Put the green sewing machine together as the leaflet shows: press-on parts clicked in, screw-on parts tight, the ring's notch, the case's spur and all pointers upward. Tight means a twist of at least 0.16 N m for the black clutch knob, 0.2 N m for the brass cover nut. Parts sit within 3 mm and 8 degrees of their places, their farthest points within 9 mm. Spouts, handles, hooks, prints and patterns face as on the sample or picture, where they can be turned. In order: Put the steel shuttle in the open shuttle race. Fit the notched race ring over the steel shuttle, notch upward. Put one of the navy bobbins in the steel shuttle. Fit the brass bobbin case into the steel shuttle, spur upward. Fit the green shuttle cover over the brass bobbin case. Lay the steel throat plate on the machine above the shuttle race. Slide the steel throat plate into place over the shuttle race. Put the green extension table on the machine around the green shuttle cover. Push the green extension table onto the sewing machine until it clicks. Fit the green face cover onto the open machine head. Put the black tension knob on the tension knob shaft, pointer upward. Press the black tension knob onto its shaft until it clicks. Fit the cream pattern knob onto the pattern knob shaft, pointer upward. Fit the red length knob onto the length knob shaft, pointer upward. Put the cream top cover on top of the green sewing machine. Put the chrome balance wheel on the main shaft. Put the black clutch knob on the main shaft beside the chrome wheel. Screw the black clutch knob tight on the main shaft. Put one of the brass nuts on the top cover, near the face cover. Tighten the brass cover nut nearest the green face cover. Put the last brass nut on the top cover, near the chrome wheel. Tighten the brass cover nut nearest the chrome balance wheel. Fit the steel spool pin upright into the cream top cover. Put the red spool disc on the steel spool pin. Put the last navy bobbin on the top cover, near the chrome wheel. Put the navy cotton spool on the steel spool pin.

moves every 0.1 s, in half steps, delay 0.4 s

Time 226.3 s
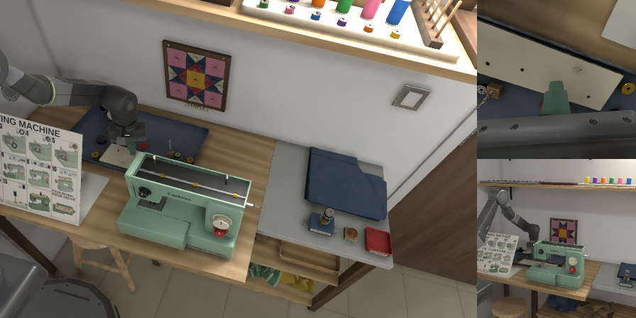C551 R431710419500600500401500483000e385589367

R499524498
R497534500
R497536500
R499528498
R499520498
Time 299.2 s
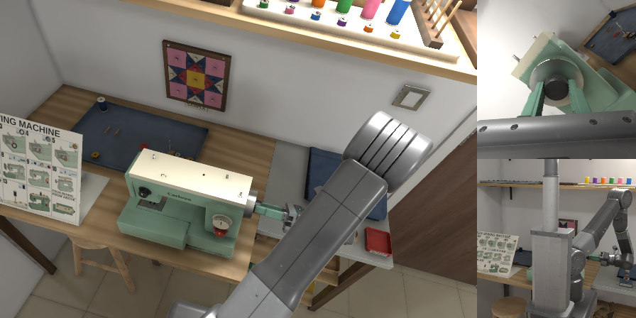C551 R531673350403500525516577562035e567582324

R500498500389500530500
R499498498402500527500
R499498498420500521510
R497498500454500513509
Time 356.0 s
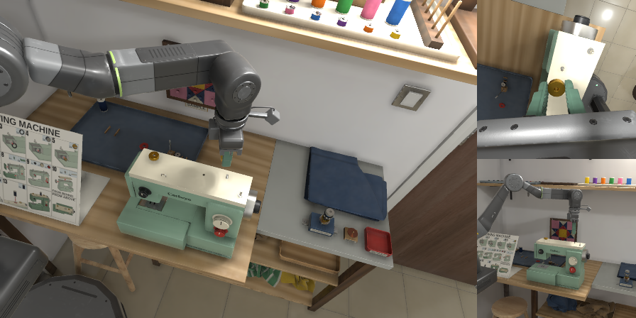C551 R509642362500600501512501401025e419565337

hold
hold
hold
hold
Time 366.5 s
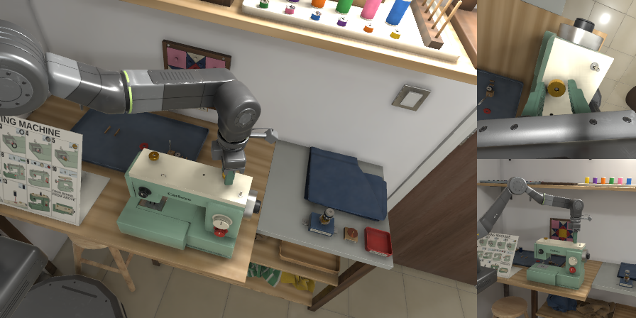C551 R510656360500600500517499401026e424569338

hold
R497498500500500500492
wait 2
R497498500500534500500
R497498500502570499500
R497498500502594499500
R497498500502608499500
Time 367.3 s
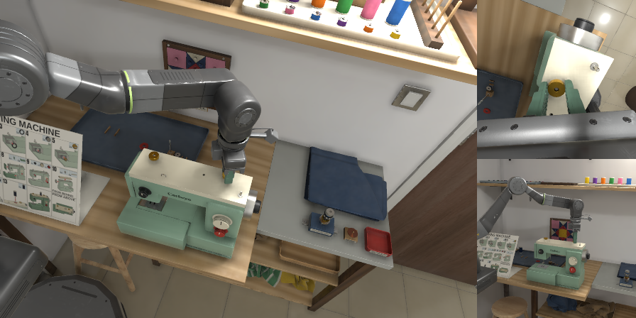C551 R510656360500600499517499401025e424569338

R497498500502614499500
R497498500502614499500
R497498500502616499500
R497498500502616499500
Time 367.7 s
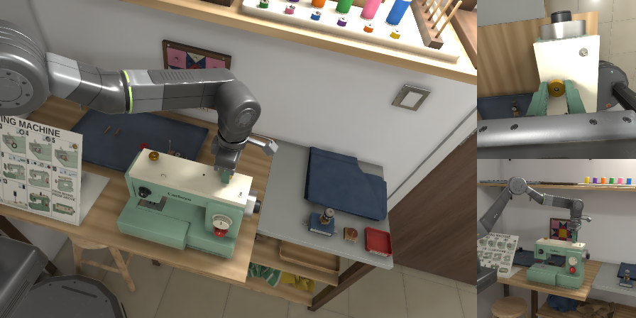C551 R510656360500600499463500407025e424569338

R497498500502616499500
R497498500502616499500
R496498498502616499500
R496498498500616500500
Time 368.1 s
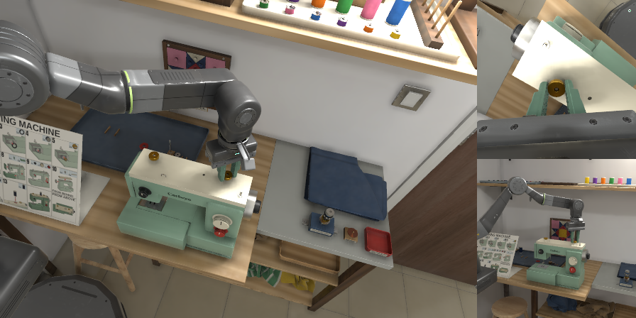C551 R510656360500600499402500478025e424569338

R496498498500616500500
R496498498500614500500
R496498498500614500500
R496498498500616500500
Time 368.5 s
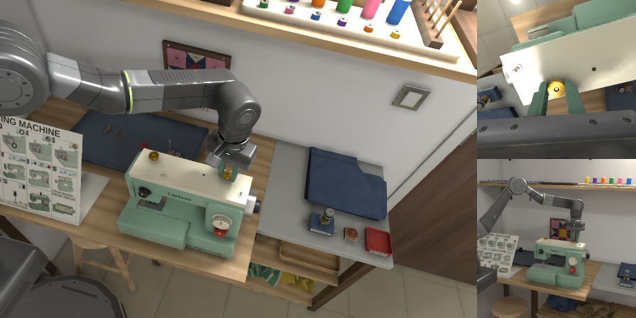C551 R510656360500600500414500551025e424569338

R497498500500616500500
R497498500500616500500
R497498500500616500500
R497498500500616500500
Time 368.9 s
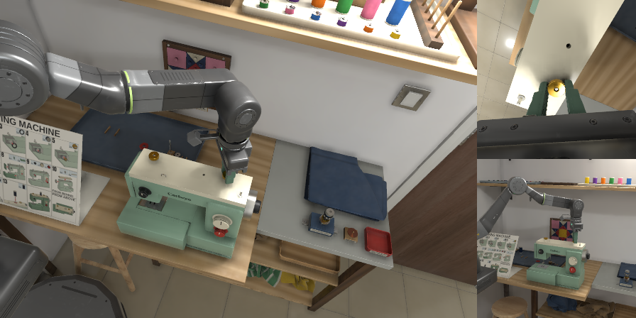C551 R510656360500600500493500600025e424569338

R497498500500616500500
R497498500500616500500
R497498500499614498500
R497498500499614498500
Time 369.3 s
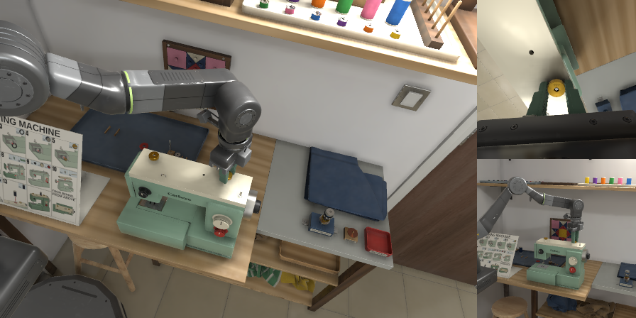C551 R510656360500600500572500570025e424569338

R497498500502616499500
R497498500502614499500
R497498500502602499500
R497498500500582500510
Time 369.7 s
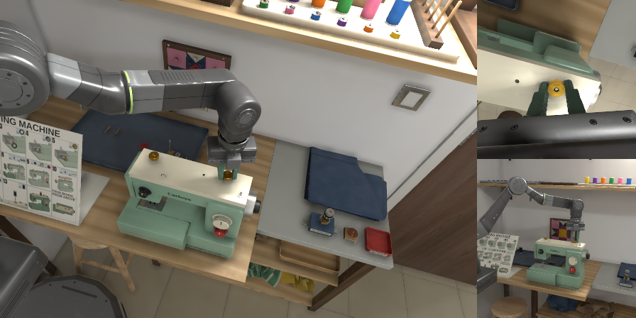C551 R510656360500600499600500502025e424569338

R497498500500548500509
hold
hold
R497498500499500498500
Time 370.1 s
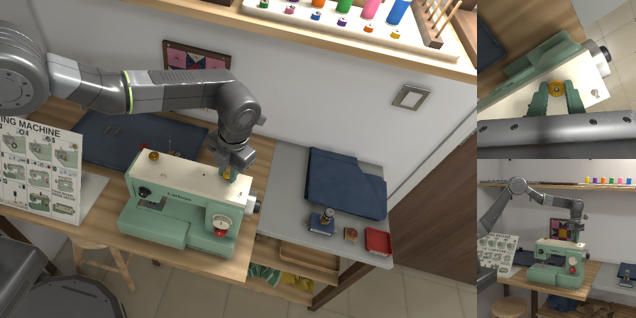C551 R510656360500600500572500430025e424569338

hold
R496498498500494500500
R498498497500466500500
R498498497500434500500
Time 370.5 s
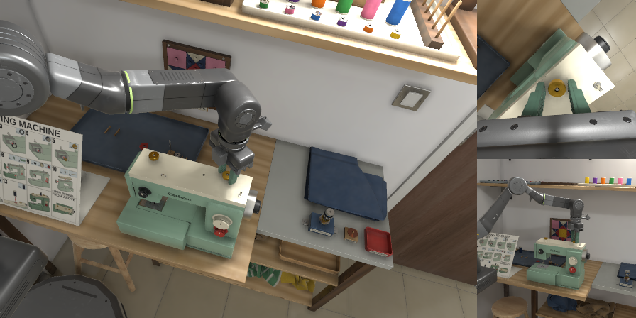C551 R510656360500600499561499421034e424569338

R497498500500408500500
R497498500500392500500
R499498498500386500500
R499498498500386500500
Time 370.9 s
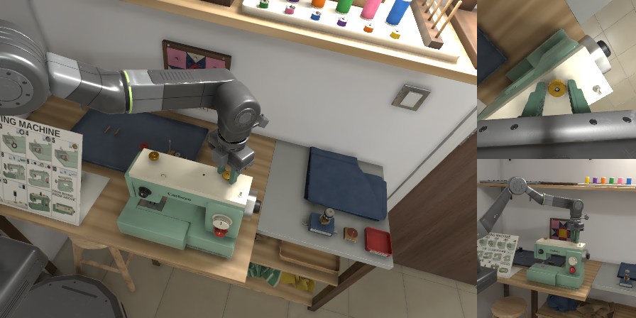C551 R510656360500600499574499433034e424569338

R499498498500386500500
R496498498500384500500
R496498498500384500500
R497498500498384501500
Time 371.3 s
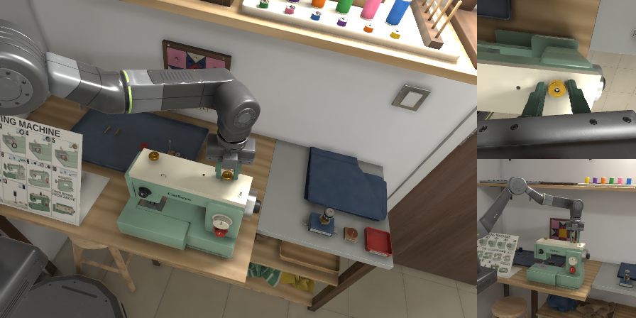C551 R510656360501600499600499506034e424569338

R497498500498384501500
R497498500500384500500
R498498497500386500500
R498498497500386500500
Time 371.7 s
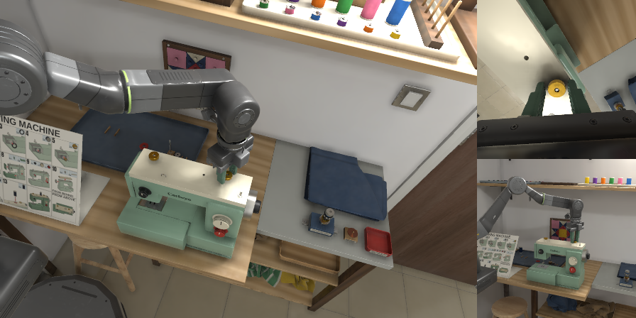C551 R510656360501600500551500586034e424569338

R499498498498384501500
R497498500500384500500
R497498500500384500500
R496498498500384500500
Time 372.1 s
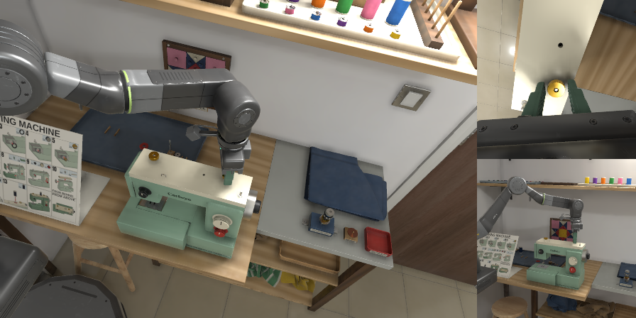C551 R510656360501600500468500595034e424569338

R497498500500384500500
R497498500500386500500
R499498498500386500500
R498498497500384500500
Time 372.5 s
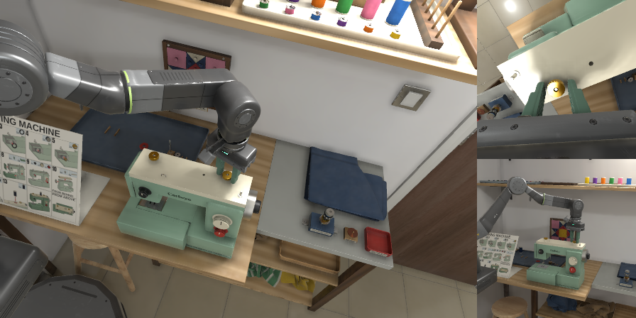C551 R510656360500600500412500547034e424569338

R496498498499384498500
R497498500499384498500
R497498500500384500500
R499498498500388500500
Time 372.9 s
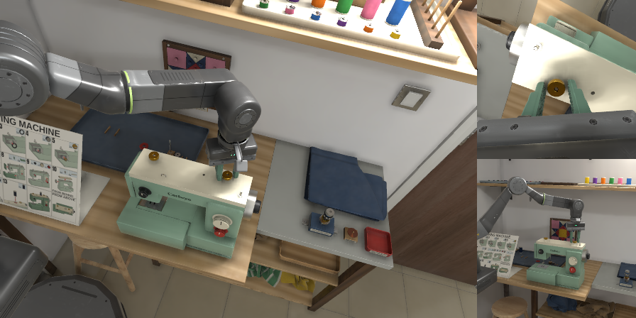C551 R510656360500600500411500454034e424569338

R498498497500400500500
R496498498500416500492
R497498500500450500500
hold
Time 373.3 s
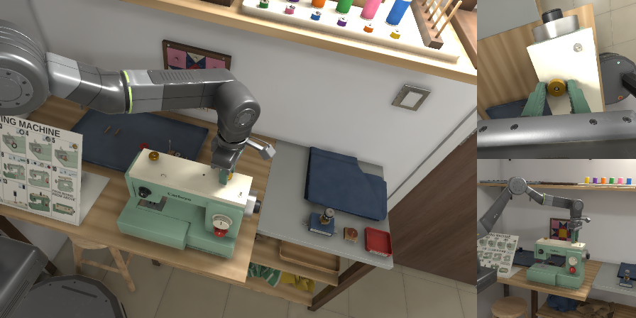C551 R510656360500600500477500403034e424569338

hold
R497498500500500500492
R497498500
R497498500500500500492
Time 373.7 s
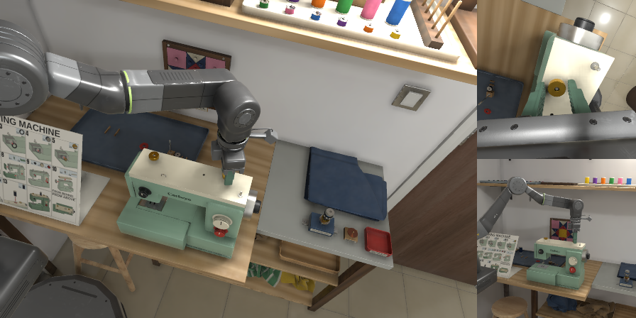C551 R510656360500600500517500401034e424569338

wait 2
R497498500500534500500
R497498500500570500500
R497498500502596499500
R497498500502608499500
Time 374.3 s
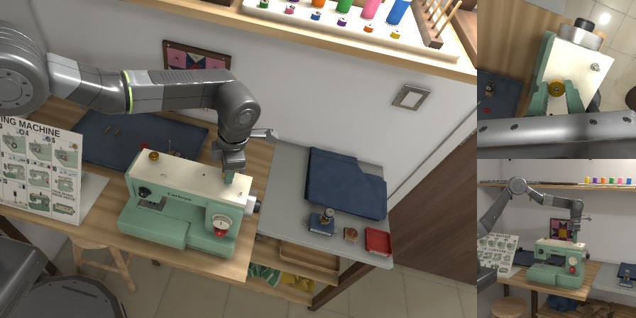C551 R510656360500600500517499401024e424569338

R497498500500614500500
R497498500500616500500
R497498500502616499500
R497498500502616499500
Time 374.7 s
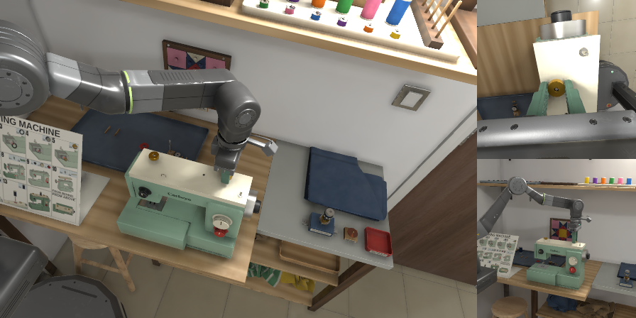C551 R510656360500600500454500411024e424569338

R496498498500616500500
R496498498500616500500
R496498498500616500500
R496498498500616500500
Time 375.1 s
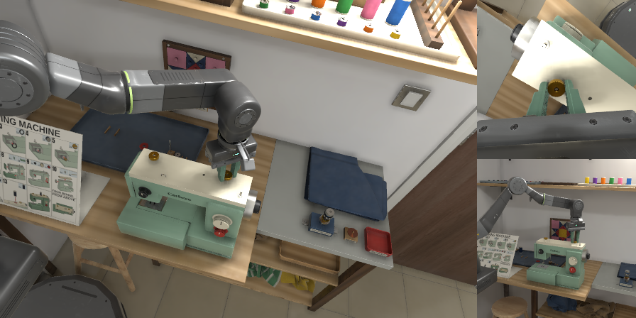C551 R510656360500600500405500468024e424569338

R496498498499614498500
R496498498499614498500
R496498498500616500500
R496498498502616499500
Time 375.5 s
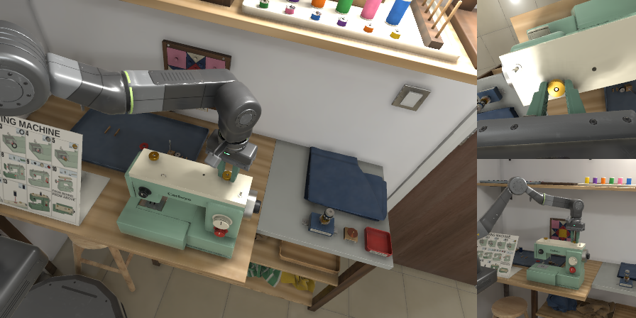C551 R510656360500600500414500551024e424569338

R494498499502616499500
R494498499500616500500
R494498499500616500500
R494498499500616500500
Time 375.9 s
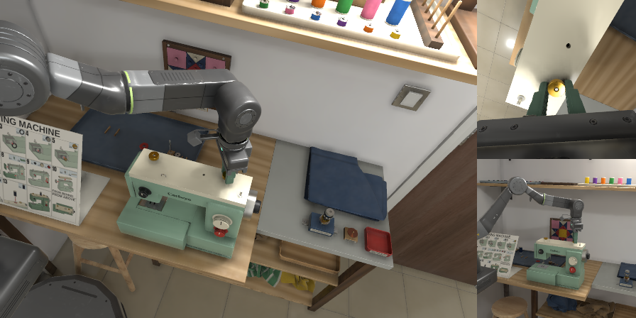C551 R510656360500600500494500600024e424569338

R496498501502616499500
R496498501502616499500
R496498501502616499500
R497498500502616499500
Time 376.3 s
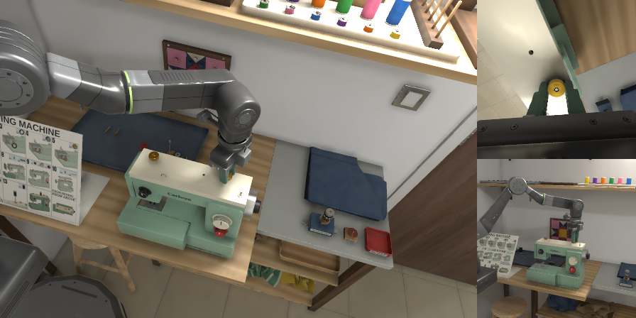C551 R510656360501600499564500577024e424569338

R497498500502614499500
R497498500502612499500
R497498500502602499500
R497498500502584499510
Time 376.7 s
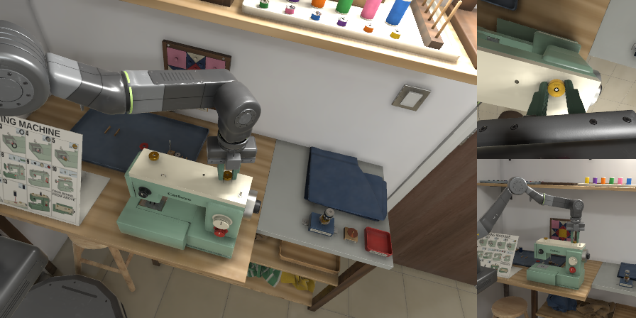C551 R510656360500600499599500490024e424569338

R497498500500548500509
R497498500500516500500
hold
hold
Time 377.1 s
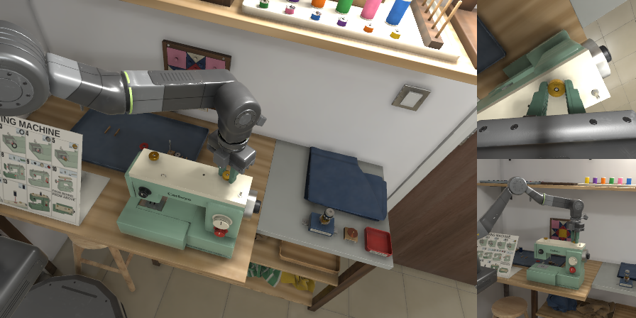C551 R510656360500600500566500425024e424569338

hold
R497498500500496500500
R497498500500468500500
R496498498500434500500
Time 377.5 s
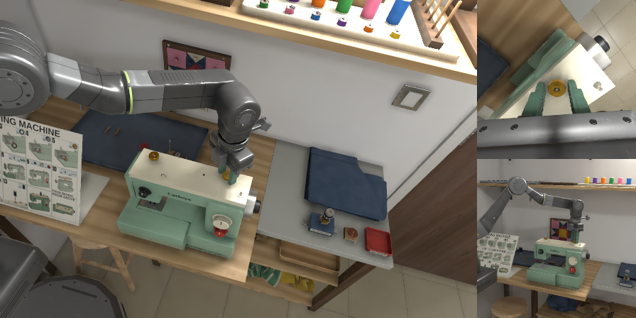C551 R510656360500600500561500421033e424569338

R498498497500410500500
R499498498500396500500
R499498498500388500500
R497498500500386500500
R496498498500388500500
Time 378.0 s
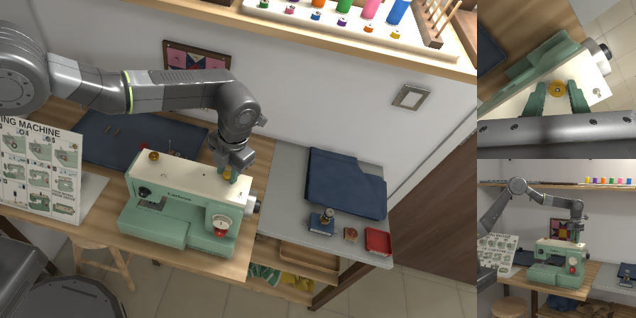C551 R510656361500600500578500438033e424569338

R496498498500388500500
R499498498500388500500
R499498498500388500500
R497498500500386500500
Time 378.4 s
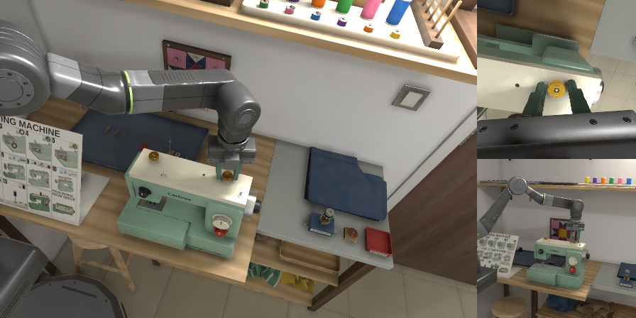C551 R510656360500600500597500524033e424569338

R496496498500386500500
R496498498500388500500
R499498498500390500500
R499498498500402500500
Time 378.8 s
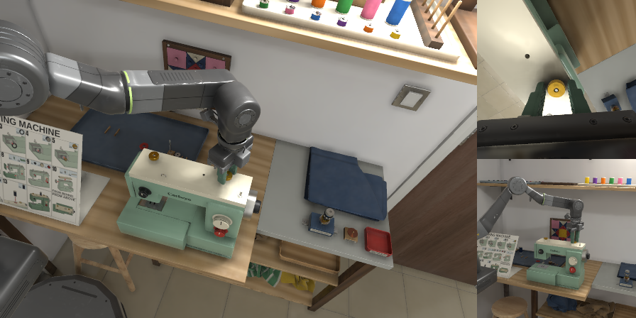C551 R510656360500600500547500588033e424569338

R497498500500420500492
R496498498500452500500
hold
hold
